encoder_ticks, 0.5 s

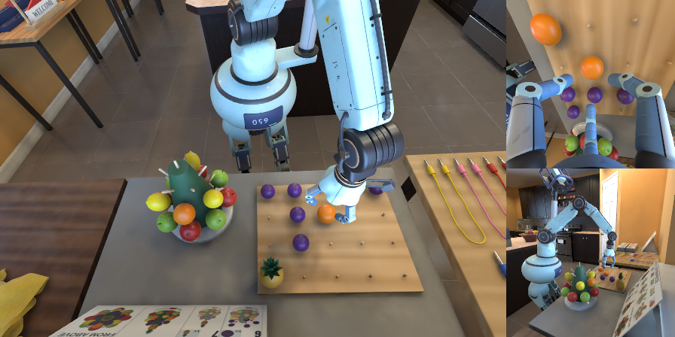R joints -6 36 97 0 48 56, 469 57 875, -15 0 -99, 64 -77 -9, 61, tips 0 -38 146, 33 19 147, -33 20 147. Torso joints 278. Base. Camera 721 -166 1426, -60 10 -80, 25 97 -7
1977,2460,3150,2047,2593,2688,61,0,-38,146,33,19,147,-33,20,147,278,0,0,2048

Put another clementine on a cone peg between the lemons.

1970,2468,3163,2049,2559,2687,60,0,-38,146,33,19,147,-33,20,147,278,0,0,2048
